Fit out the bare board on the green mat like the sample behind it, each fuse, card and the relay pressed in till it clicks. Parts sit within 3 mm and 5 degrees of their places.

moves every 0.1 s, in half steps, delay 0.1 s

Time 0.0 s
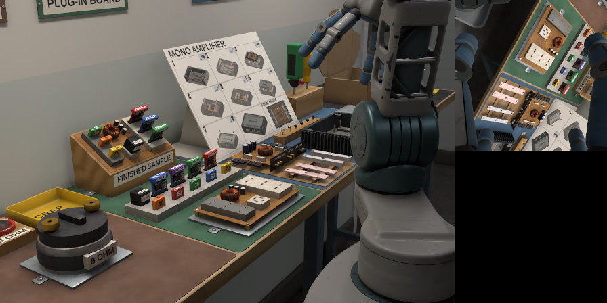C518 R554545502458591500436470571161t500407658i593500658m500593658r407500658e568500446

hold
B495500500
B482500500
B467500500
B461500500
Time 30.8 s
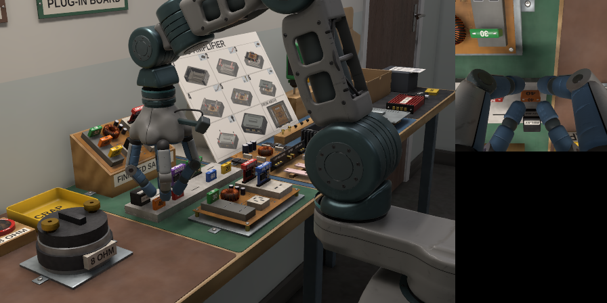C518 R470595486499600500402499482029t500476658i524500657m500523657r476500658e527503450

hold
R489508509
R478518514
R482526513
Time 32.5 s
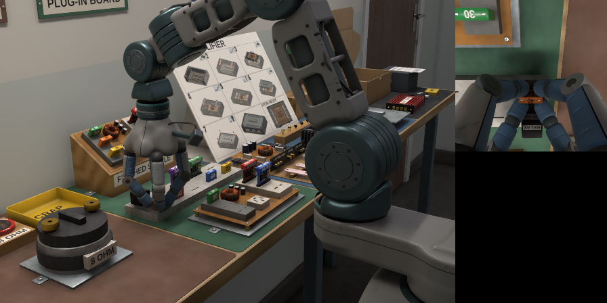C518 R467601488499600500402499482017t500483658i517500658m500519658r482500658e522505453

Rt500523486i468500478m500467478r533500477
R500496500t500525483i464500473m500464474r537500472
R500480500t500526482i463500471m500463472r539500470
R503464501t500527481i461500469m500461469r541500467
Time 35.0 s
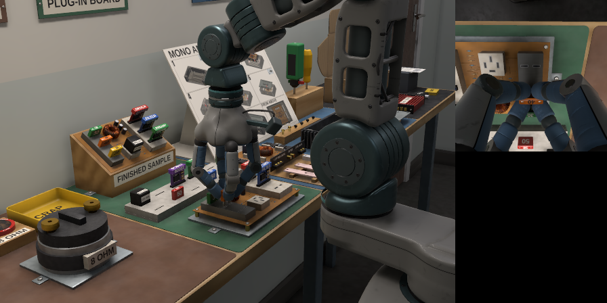C518 R500595480499600500402499481010t500486656i514500655m500515656r485500656e551498439

R500510500
R500514500
R500516500
R500516500
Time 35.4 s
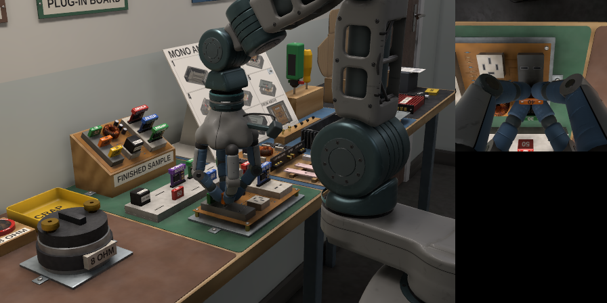C518 R500596480499600501402499481010t500486655i514500655m500515656r485500656e550498440

R500518500t500528480
R500520500
R500524500t500529479i459500464r543500463
R500522500
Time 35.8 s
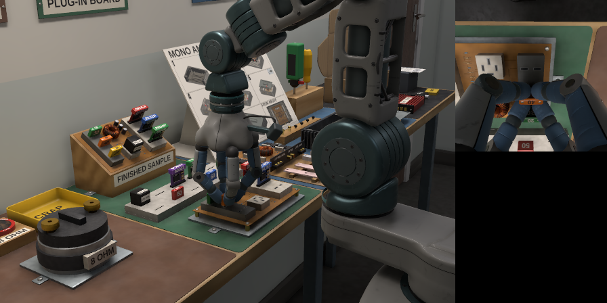C518 R500598480499600501402499481010t500486655i514500655m500515655r485500656e550498440

R500516500
R498512501
R498508501
R498504501
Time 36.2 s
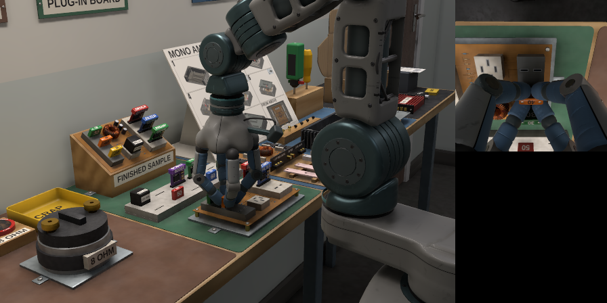C518 R500598480498600501402499481010t500486655i514500655m500515655r485500656e550498440

R498500501
R500496500
hold
hold
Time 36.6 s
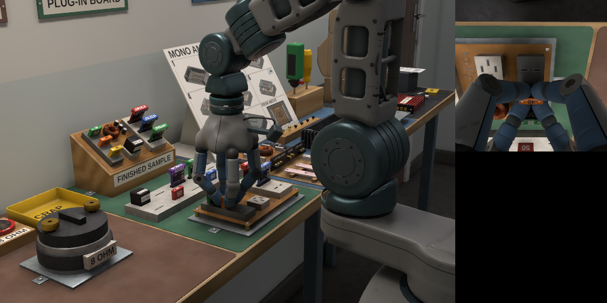C518 R500598480499600500402499481010t500486655i514500655m500515655r485500656e550498440

R500500500
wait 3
Rt500526483i463500471m500463471r538500470
Rt500511494i483500490m500483490r518500490
Rt500499500i501500500m500501500r499500500
Rt500497500i503500500m500503500r497500500
Rt500496500i504500500m500504500r496500500
hold
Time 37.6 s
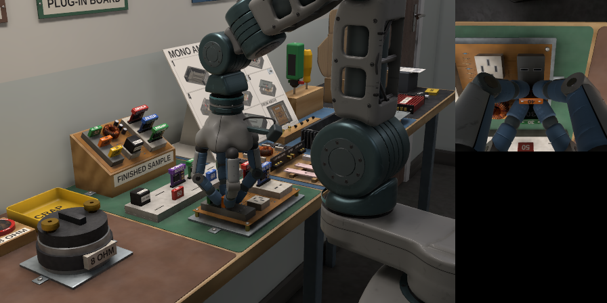C518 R500598480499600500402499481019t500482656i518500656m500520656r481500657e550498440

Rm500502500
Ri501500500
R500498500m500500499
R500486500t500498500i502500500m500501500r499500500
R498470501t500497501i503500501m500502501r498500501
R482464505500488500500t500496501i504500501r497500501
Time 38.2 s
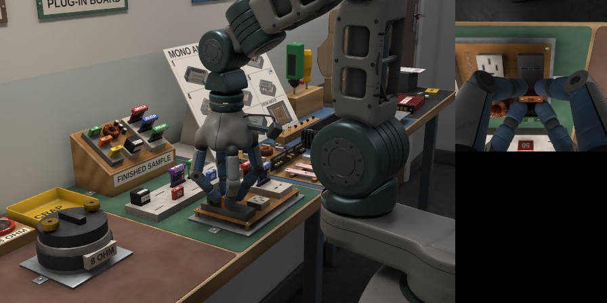C518 R500595480499600500402499481023t500479656i520500656m500521656r479500657e551498439

R464466513500474500500t500494501i506500501m500505501r494500500
R445478520500468500500t500494501i507500501m500506501r493500500
R433486524500466500500t500495500r495500500
R425494526500464500500
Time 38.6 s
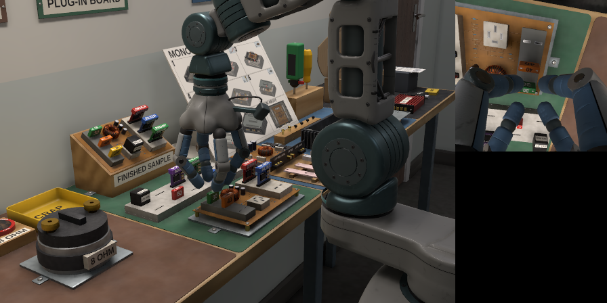C518 R489589484499600500408499460035t500473657i527500657m500527657r473500657e544499444

R422498528500464500500t500499500m500502500
R420502529500466500500
R422506528501466502500
R428512527501466502500
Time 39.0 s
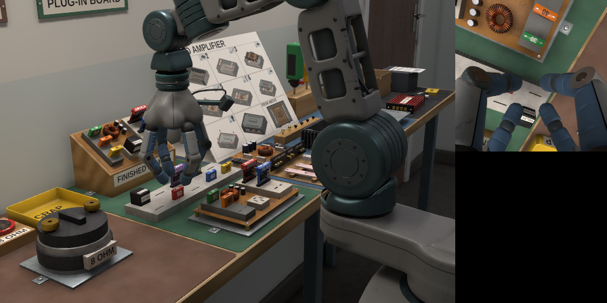C518 R470590491500600499424499435038t500472657i528500658m500529657r472500657e530502453

R434518526501466502500
R449524519500464500500
R467528511501466502500
R485520506501478502500
